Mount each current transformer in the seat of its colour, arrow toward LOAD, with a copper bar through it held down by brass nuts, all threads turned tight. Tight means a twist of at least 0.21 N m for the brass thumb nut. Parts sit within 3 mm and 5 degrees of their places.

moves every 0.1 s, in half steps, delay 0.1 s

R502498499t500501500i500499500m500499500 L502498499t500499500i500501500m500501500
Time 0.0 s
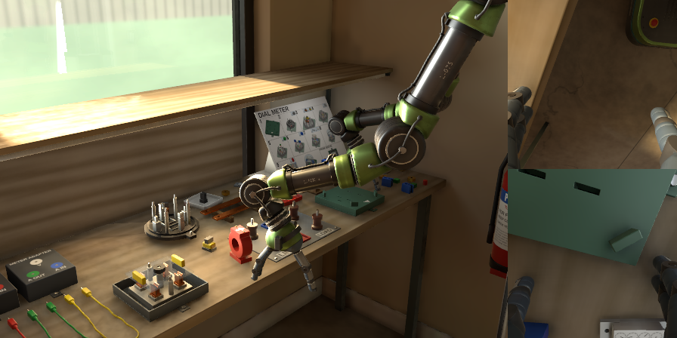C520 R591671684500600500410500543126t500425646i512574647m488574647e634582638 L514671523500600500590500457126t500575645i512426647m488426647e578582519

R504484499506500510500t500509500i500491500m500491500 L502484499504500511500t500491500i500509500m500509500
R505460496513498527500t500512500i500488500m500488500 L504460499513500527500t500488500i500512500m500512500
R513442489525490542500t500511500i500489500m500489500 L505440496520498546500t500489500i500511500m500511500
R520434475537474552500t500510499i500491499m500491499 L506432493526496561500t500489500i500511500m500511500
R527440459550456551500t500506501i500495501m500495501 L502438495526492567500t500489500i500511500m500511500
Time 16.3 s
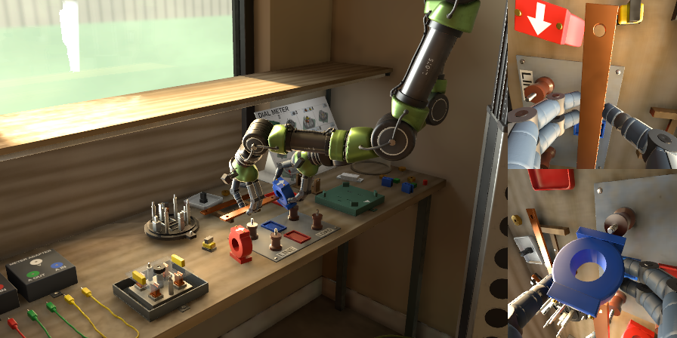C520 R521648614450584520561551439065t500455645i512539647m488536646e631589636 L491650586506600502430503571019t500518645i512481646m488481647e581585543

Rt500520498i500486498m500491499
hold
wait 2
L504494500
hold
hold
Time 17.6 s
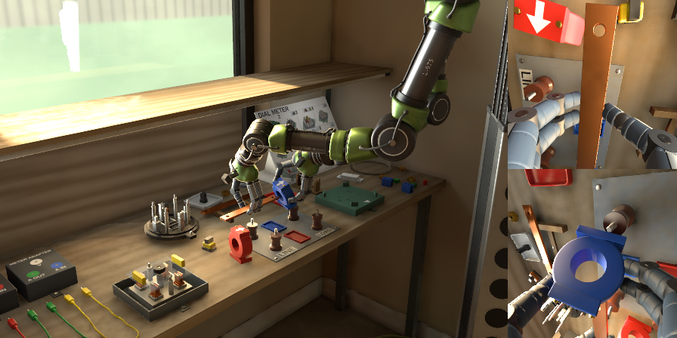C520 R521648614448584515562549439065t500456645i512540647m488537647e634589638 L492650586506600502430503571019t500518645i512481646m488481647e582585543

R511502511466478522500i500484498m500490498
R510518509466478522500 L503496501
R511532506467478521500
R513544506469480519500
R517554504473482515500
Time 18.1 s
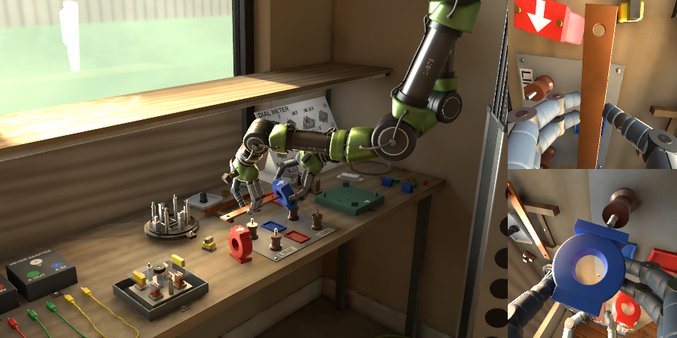C520 R521648615436576489564545437063t500457645i512540647m488534646e644589643 L492649586506600502430503571019t500518645i512481646m488482646e582585543

R519554505480488510500t500520497i500487498m500493499
R522550507487492505500
R524540508
Ri500492499
R530522510497502497500
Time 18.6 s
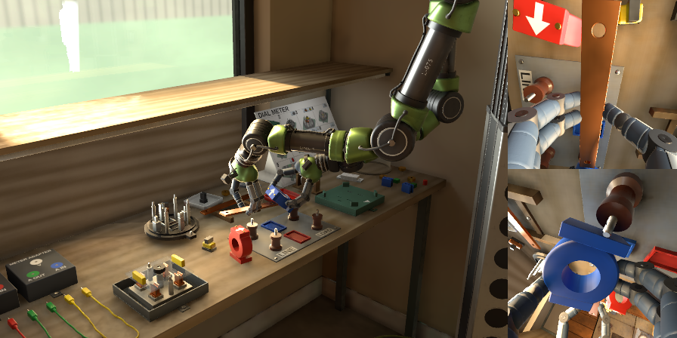C520 R519654613431568473566543439065t500448645i512533645m488528645e645589643 L491650586506600502430503571019t500518645i512482646m488482646e582585543

hold
hold
hold
R530510510
R530498510
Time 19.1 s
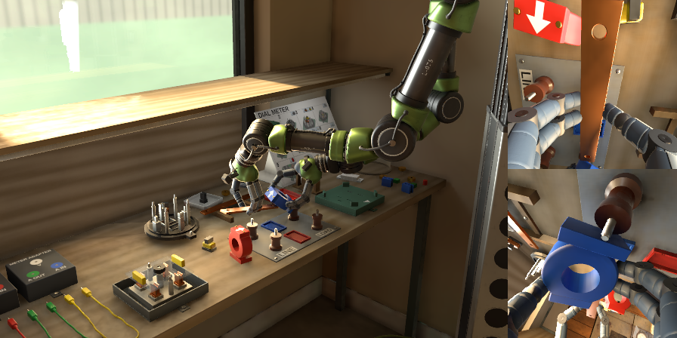C520 R519654613431567472567543439066t500447645i512533646m488528645e645589643 L491650586506600502430503571019t500518645i512482646m488482646e582585543

R532480511
R530462512499504496500
R534446515501502491500
R539436517502498484500i500490498
R549434522506492476500t500521498i500485497m500491498
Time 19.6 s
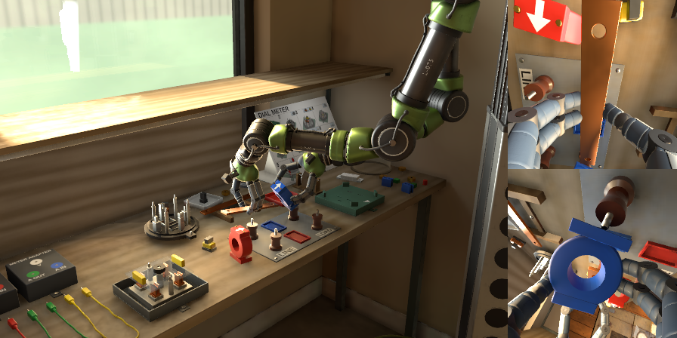C520 R523648615433569473567541438065t500454645i512539647m488533646e649589644 L492649586506600502430503571019t500518645i512482646m488482646e582585543

R561438524509486469500t500517499i500481497m500488498
R579454525511482463500
R594472526511480461500
R607494527513480461500
R612514527513480461500
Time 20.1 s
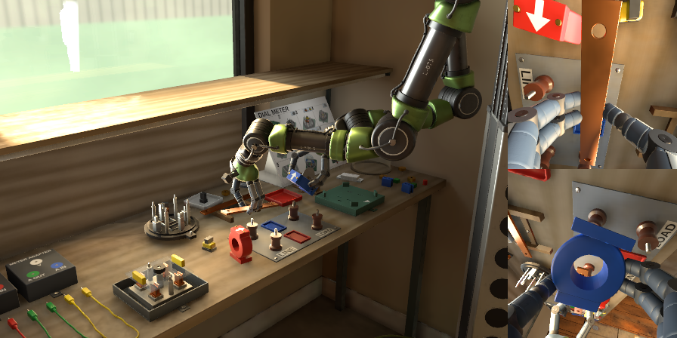C520 R537640620453584473580528447065t500456645i512540647m488534646e660586646 L492649586506600502430503571019t500518645i512482646m488482646e582585543

R606536523512480459500
R596552521512480459500
R576564513512480459500
R557566510511482461500
R536562505509486469500
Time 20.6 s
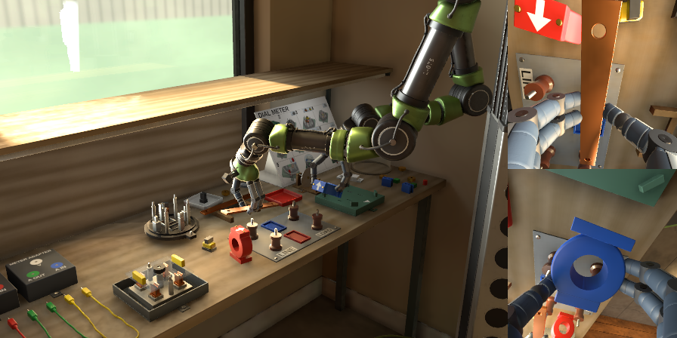C520 R556649624481595475591508460065t500455645i512540647m488534646e667584645 L492649586506600502430503571019t500518645i512482646m488482646e582585543

R522552502507490478500
R511534500
hold
hold
hold
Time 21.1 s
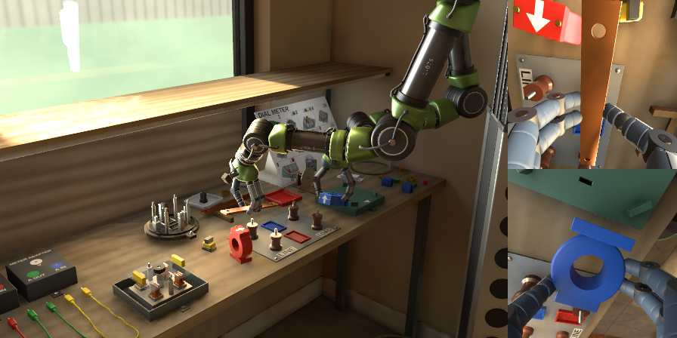C520 R560658625494597478594498465065t500455645i512540647m488534646e663585644 L492649586506600502430503571019t500518645i512482646m488482646e582585543

hold
R494496502509500496500
R483496507518500491500
R468502517528498485500
R456508526536498482500
R452516532539498478500
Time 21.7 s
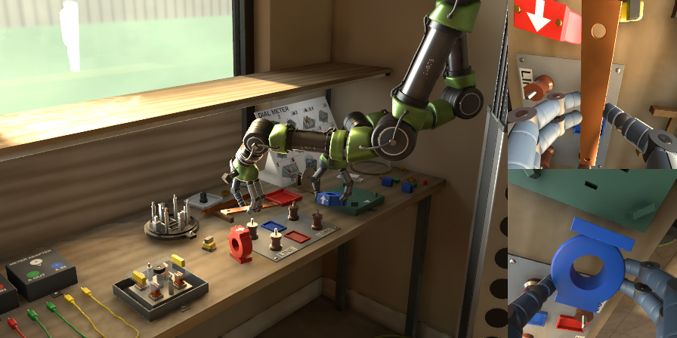C520 R558658626498599485594497465065t500455645i512540647m488534646e659587644 L492649586506600502430503571019t500518645i512482646m488482646e582585543

R457526532536498482500
R468534528527500485500
R480540521
R490538513
R498532505
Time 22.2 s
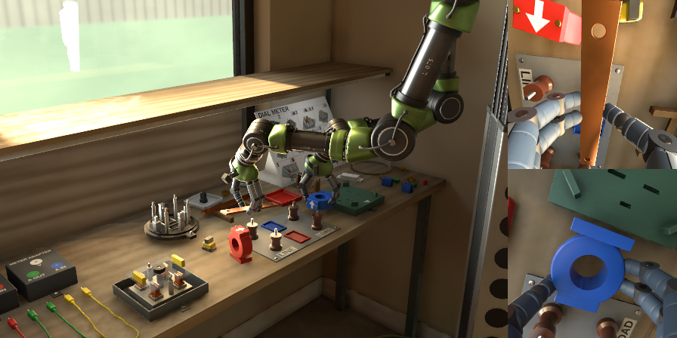C520 R550664632510599506593493465065t500455645i512540647m488534646e644589641 L492649586506600502430503571019t500518645i512482646m488482646e582585543

R501522502
R502514499
R502508499
hold
hold
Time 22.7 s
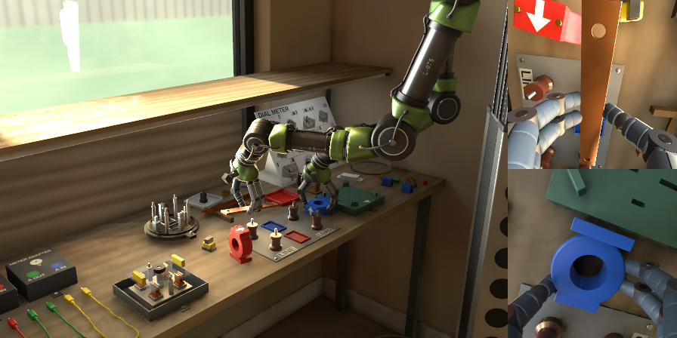C520 R549669633510599507593493465065t500455645i512540647m488534646e642589641 L492649586506600502430503571019t500518645i512482646m488482646e582585543

hold
R503500501t500513499i500486498m500491498
Rt500505500i500495500m500497500
Rt500499500i500501500m500501500
R502500499t500498500i500502500m500502500
Rt500497500i500503500m500504500
R502500499503500501500t500496500i500504500m500504500
R502496499516500496500t500490500i500511500m500516500
R502492499529498491500t500494500
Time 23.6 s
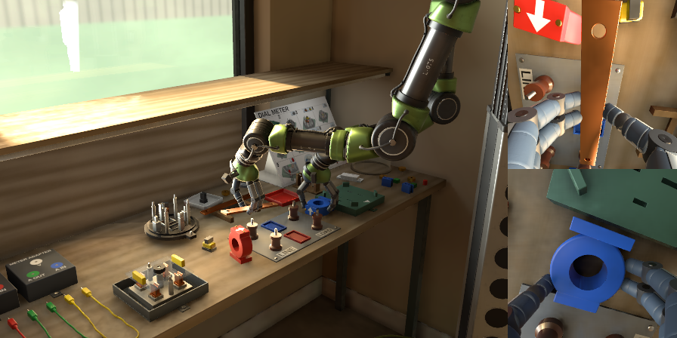C520 R549669633510599507593493465074t500450645i512544647m488538646e642589641 L492649586506600502430503571019t500518645i512482646m488482646e582585543

R501490497542498486500t500498500i500507500
R499490498547498484500m500505500
R499494498549500483500
R499496498552500484500
R499500498552500484500
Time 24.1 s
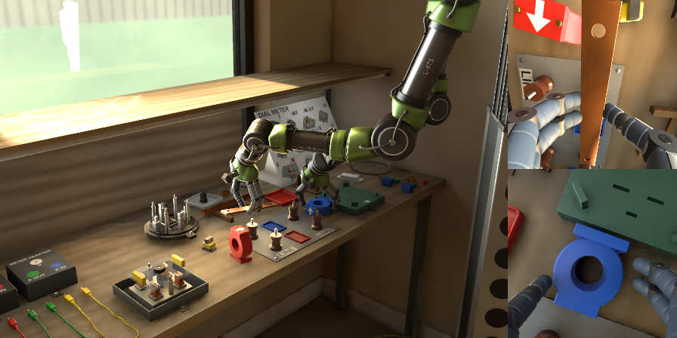C520 R549668634519592534593494464089t500446645i512552647m488552647e633589639 L492649586506600502430503571019t500518645i512482646m488482646e582585543

R500506500552500484500
R500510500549500483500
R500514500547498484500
R500514500544498485500
R502514499540498487500
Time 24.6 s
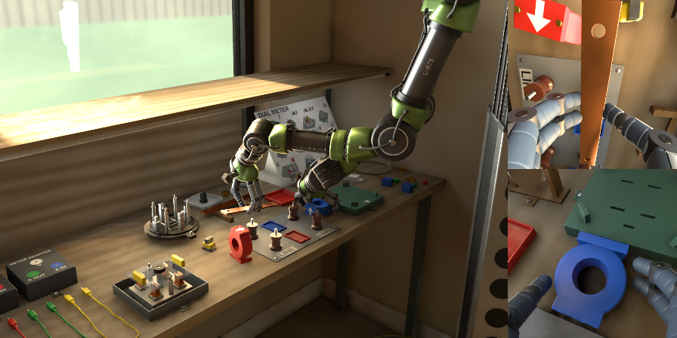C520 R549670634528573563593496463089t500446645i512552647m488552647e618587630 L492649586506600502430503571019t500518645i512482646m488482646e582585543

R503508501527500492500
hold
R503500501506500498500
hold
hold
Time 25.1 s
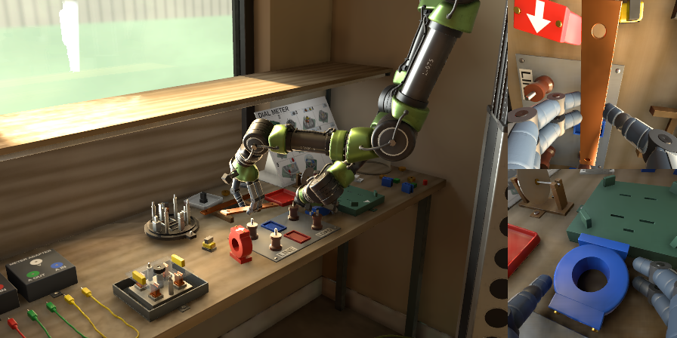C520 R549671634531561573593497463089t500446645i512552647m488552647e607583622 L492649586506600502430503571019t500518645i512482646m488482646e582585543

hold
R503500501t500504500i500497500m500496500
R503502501t500505500i500496500m500495500
Rt500505500m500495500
Rt500505500i500496500m500495500
Rt500505500i500496500m500495500
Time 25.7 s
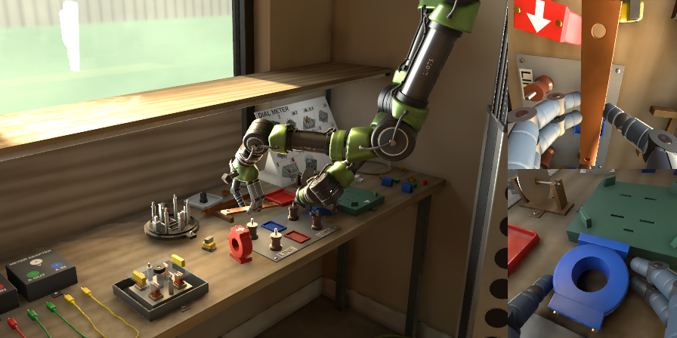C520 R549671634531561573593497463081t500450645i512549647m488548647e606583622 L492649586506600502430503571019t500518645i512482646m488482646e582585543

Rt500505500i500496500m500495500
Rt500501500i500496500m500495500
Ri500496500m500495500
Rt500499500i500495500m500499500
hold
Rt500501500i500500499m500499500
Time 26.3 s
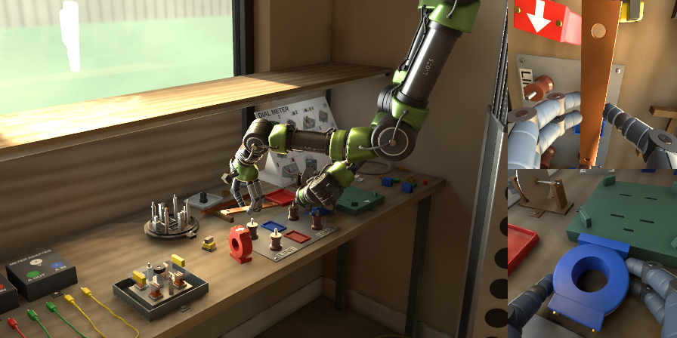C520 R549671634531561573593497463072t500453645i512543647m488542647e606582622 L492649586506600502430503571019t500518645i512482646m488482646e582585543

Rt500510500i500495500m500494500
R502496499t500517498i500490499m500488499
R502492499t500521497i500485498m500484498
R502484499
R502476499t500520497i500483498m500482498
R502464499
R502454499501500502500
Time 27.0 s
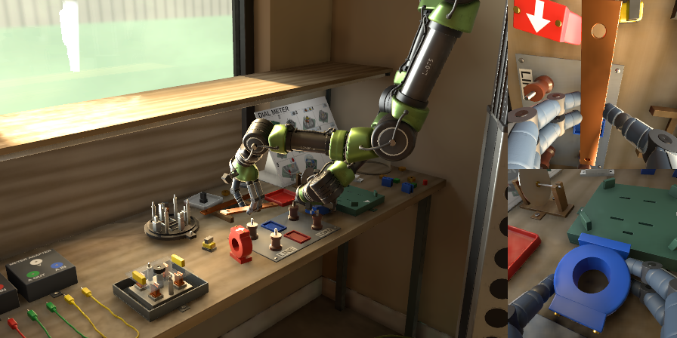C520 R549669634531561573593497463068t500457645i512542647m488541647e608583622 L492649586506600502430503571019t500518645i512482646m488482646e582585543

R502440499498500505500
R503428501493500509500
R503416501483500517500
R501406502476500527500
R496404500470500533500
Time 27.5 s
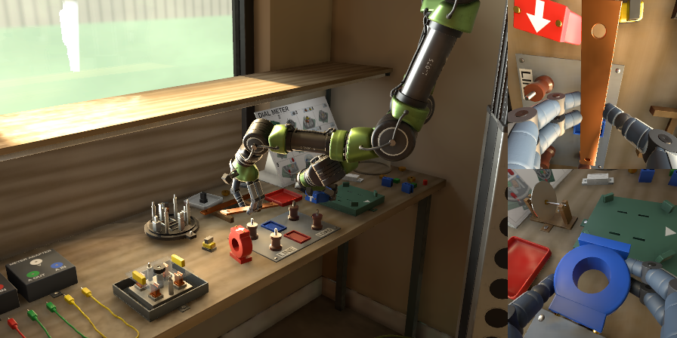C520 R549657634527567569593501463068t500457645i512542647m488541647e617587628 L492650586506600502430503571019t500518645i512482646m488482646e582585543

R490408495467500536500
R482418488465500537500
R476428482465500537500
R470440477465500537500
R465450475465500537500
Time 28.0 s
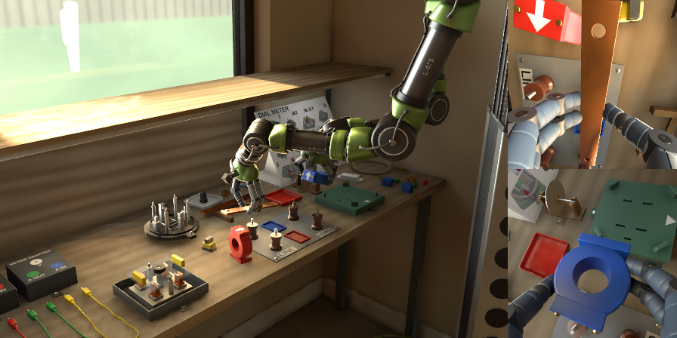C520 R545642632509585552591514461068t500457645i512542647m488541647e632589637 L492649586506600502430503571019t500518645i512482646m488482646e582585543

R459460471465500537500
R458470469465500537500
R456478465465500537500
R456486465465500537500
R459494467463500538500
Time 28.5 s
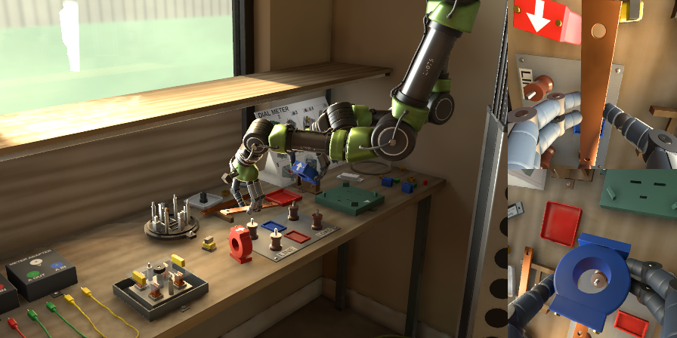C520 R537636626486594530586527456068t500457645i512542647m488541647e636589640 L492649586506600502430503571019t500518645i512482646m488482646e582585543

R459498467463500538500
R462502470463500538500
R465506471465500537500
R469508476465500537500
R474510478465498537500
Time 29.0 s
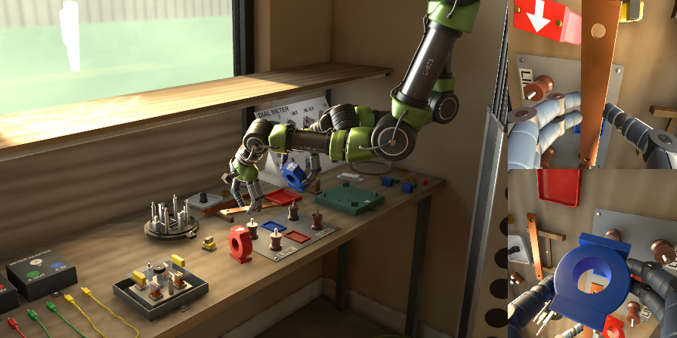C520 R528637619462592507578536448068t500457645i512542647m488541647e641589642 L492649586506600502430503571019t500518645i512482646m488482646e582585543

R482510481465498537500
R487510484463500538500
R494508490463500538500
R498508494465500537500
R503504497474498527500
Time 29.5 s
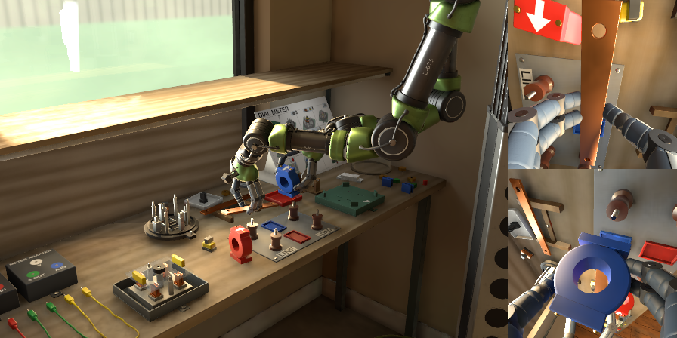C520 R523639616440579486568541439068t500457645i512542647m488541647e647589644 L492649586506600502430503571019t500518645i512482646m488482646e582585543

hold
hold
hold
hold
R502496499
hold
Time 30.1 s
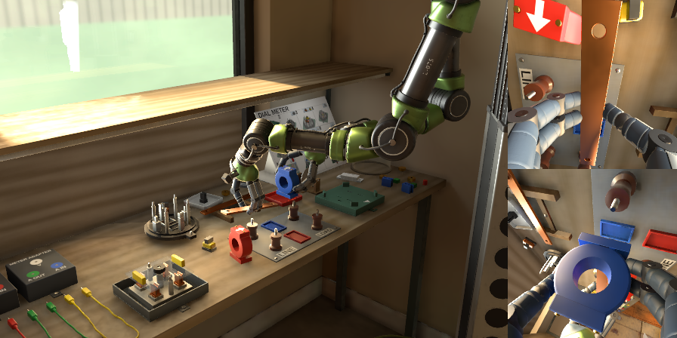C520 R523640615434572479565541436068t500457645i512542647m488542647e651588645 L492649586506600502430503571019t500518645i512482646m488482646e582585543

R499502498 L502496499501500497500
R499510496 L499496498502500493500
R496522495 L497498497502500484500
R496532495499498503500 L495498498505502479500
R497538497 L495498498507502474500
R499540498 L496496495507502474500
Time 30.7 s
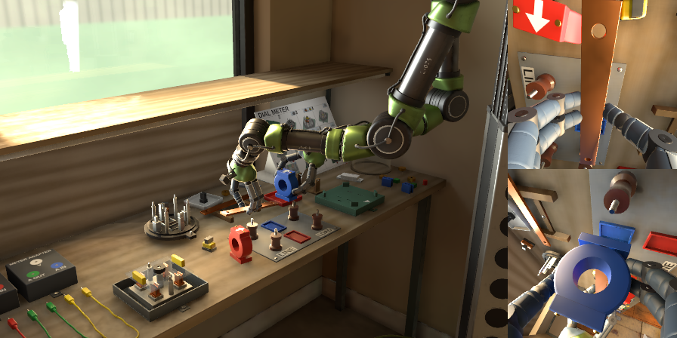C520 R522643615434572479565541436068t500457645i512542647m488542647e649589645 L491650586512599503430507571019t500518645i512482646m488482646e578584543

R502534499 L497496497506502476500
R502526499 L499496496504502481500
L499496498
R504506500500498500500 L502496499502500493500
hold
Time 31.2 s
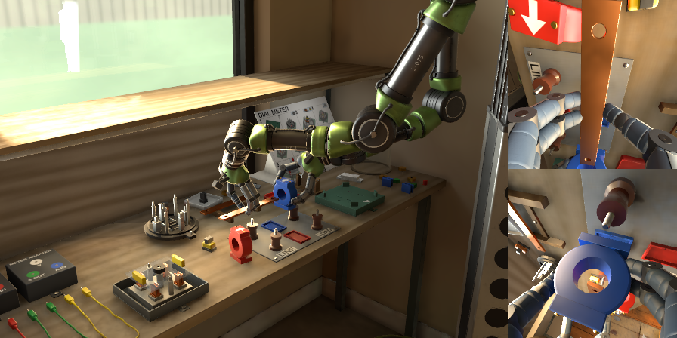C520 R521650614433571478565541436068t500457645i512542647m488542647e647589644 L491650585527596506433514573019t500518645i512482646m488482646e570581545

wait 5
L502498499
hold
hold
L502498499
hold
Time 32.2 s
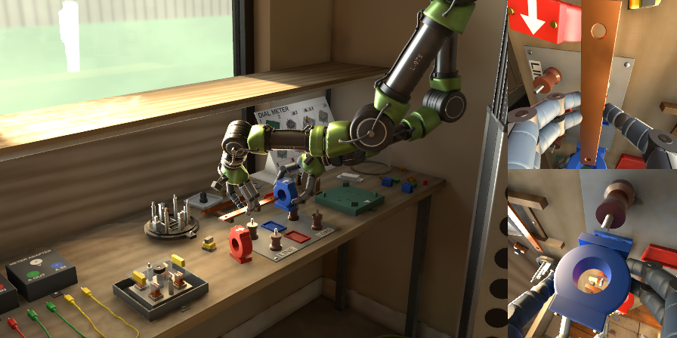C520 R522650614433571478565541437068t500457645i512542647m488542647e647589644 L491650585528596506433515573019t500518645i512482646m488482646e569580545

hold
R502498499498500501500 L512496508
L522496519501500502500
R502502499 L540498536
R503504501498500501500 L553502548
R503512501 L561510558
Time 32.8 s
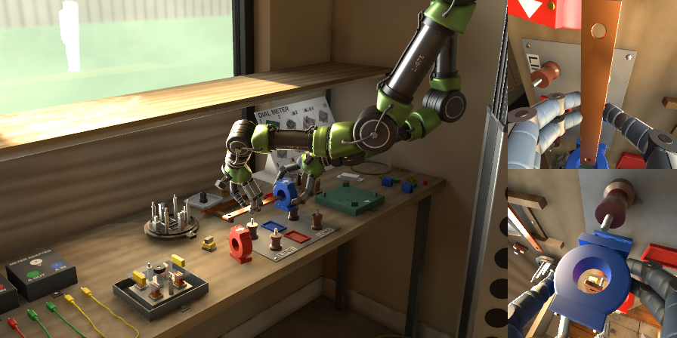C520 R522650614433571477565541436068t500457645i512542647m488542647e647589644 L494650589528596507433514573019t500518645i512482646m488482646e571581545

R503518501 L566516560
R502522499 L563522557
R502524499 L554524552
R502522499 L543524539
R502518499 L530520527
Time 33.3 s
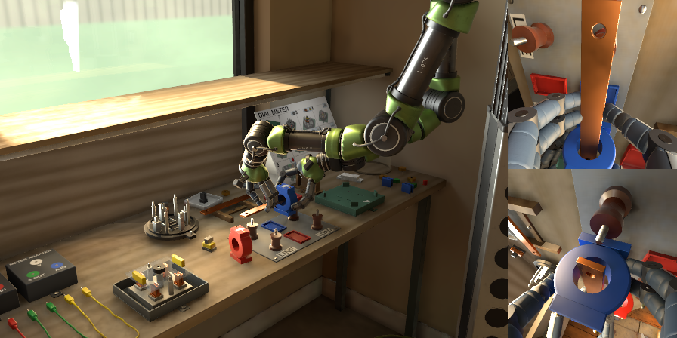C520 R522655615433571477565541436068t500457645i512542647m488542647e646589643 L505654600528596506433514573019t500518645i512482646m488482646e579584547

R502510499 L518512514
L509504507
hold
hold
hold
R504500500 L504498499503502503500
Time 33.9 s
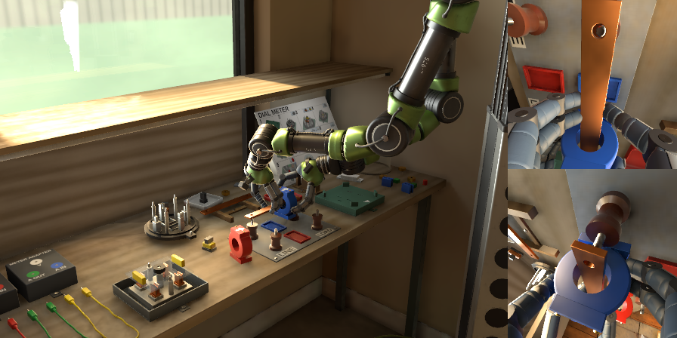C520 R521657614433571477565541436068t500457645i512542647m488542647e645589643 L508657602528596507433514572019t500518645i512482646m488482646e581584547

R504502500502498499500 L504500499504502505500
R504506500 L504502499
R504508499 L502506499
R504508499 L502508499
R502510499 L502510499
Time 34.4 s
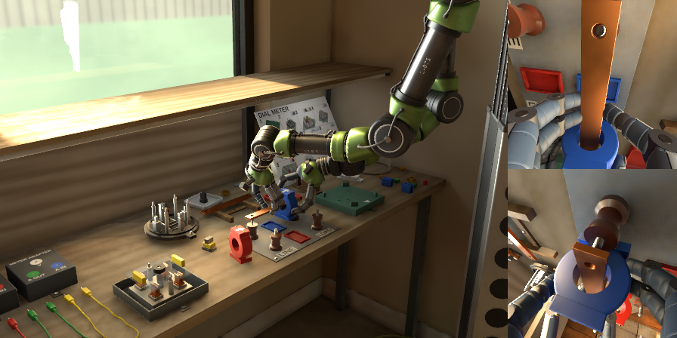C520 R522658614434571477566541437068t500457645i512542647m488542647e644589643 L508658602526596508433512573019t500518645i512482646m488482646e582585546

hold
hold
hold
hold
R504502500499500503500 L503504501503500501500
R504506500 L503510501505500502500
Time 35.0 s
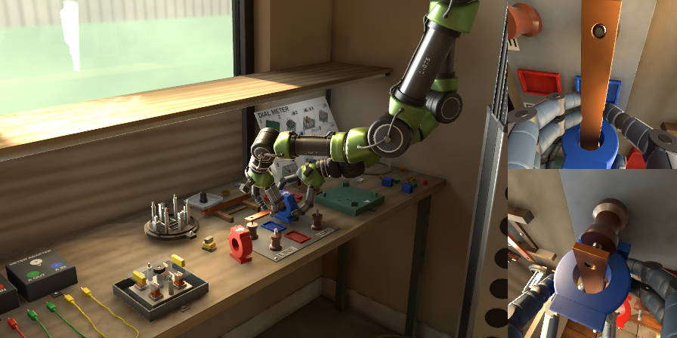C520 R522660614434571477566541437068t500457645i512542647m488542647e644589642 L508659602526596508433512573019t500518645i512482646m488482646e581585547

L503514501
R502502499 L502514499
L502512499
L502510499
hold
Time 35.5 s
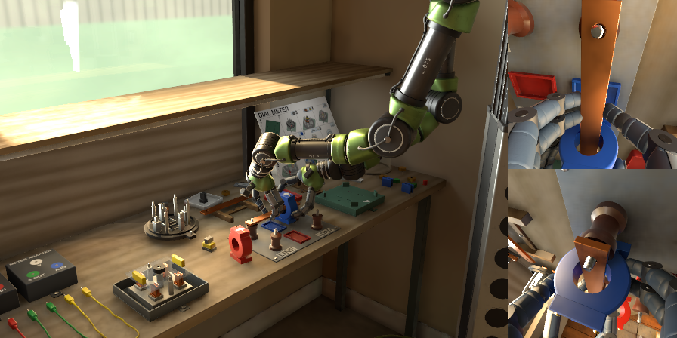C520 R522661615433570476566541437068t500457645i512542647m488542647e643589642 L508662603525596510433510574019t500518645i512482646m488482646e581585546

hold
hold
L502498499t500487496i500510497m500511496
Lt500496499i500503499m500504499
Lt500501500i500499500m500499500
Lt500502500i500498500m500498500
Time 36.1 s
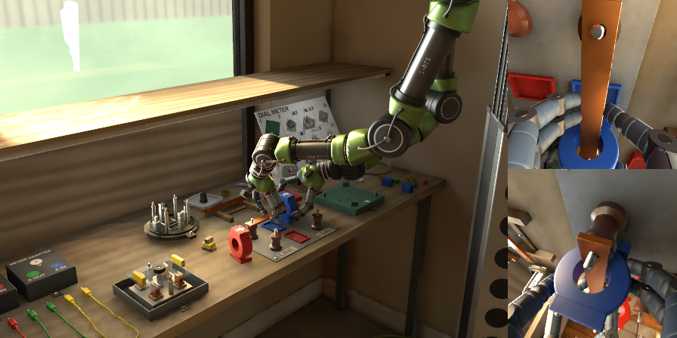C520 R522661614433570476566541437068t500457645i512542647m488542647e643589642 L508663603525596510433509574021t500519645i512481646m488481646e581585546

L502494499t500503500i500497500m500497500
R502496499 L499488496t500504500i500496500m500496500
R498496494 L491470488t500507500i500493500m500493500
R491496488 L481452479
R478496476 L464436463t500505500
R470496467 L449426447
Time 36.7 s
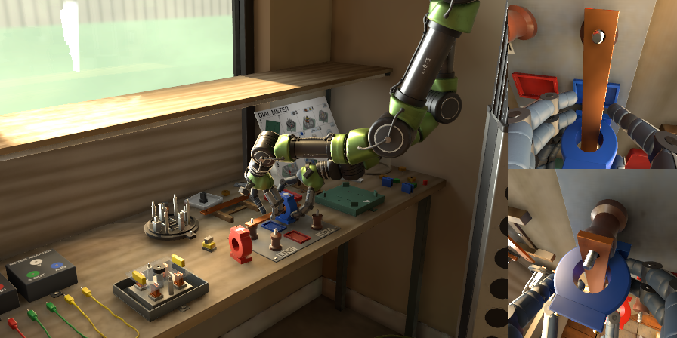C520 R521661614433570476566541437068t500457645i512542647m488542647e643589642 L507659601525596510433509574036t500527645i512474646m488474646e581585546

R463498461 L436426435m500499500
R463496461 L432434430
R468498467 L437446439
R477496475 L450460449
L471474469
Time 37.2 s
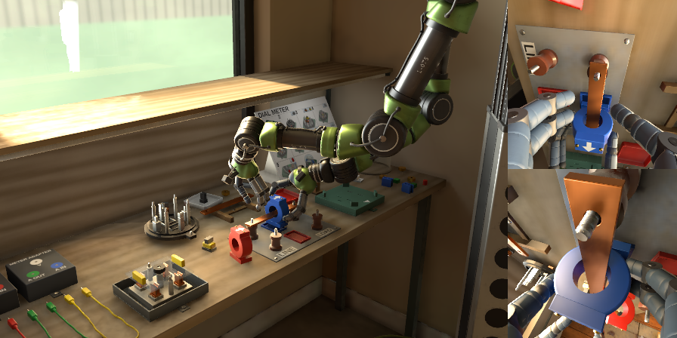C520 R514661607433570476566541437068t500457645i512542647m488542647e635589639 L495646590525596510433509574040t500529645i512472646m488472646e575583544

R497496493 L486486482
hold
hold
hold
R501498502
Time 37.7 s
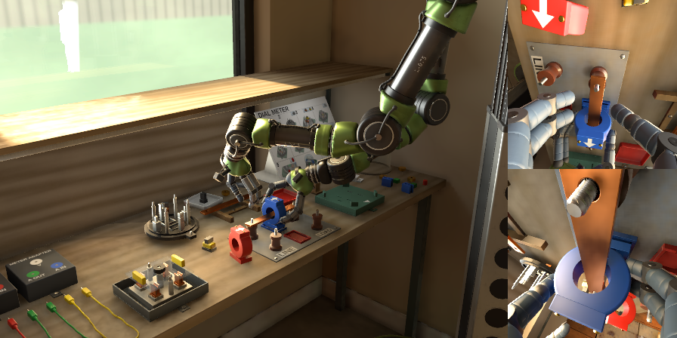C520 R513661605433570476566541437068t500457645i512542647m488542647e632589638 L491643586525596510433509574040t500529645i512472646m488472646e573582543

R499500503
R499502503
R501506502 L503498501
R502508499
R504510499
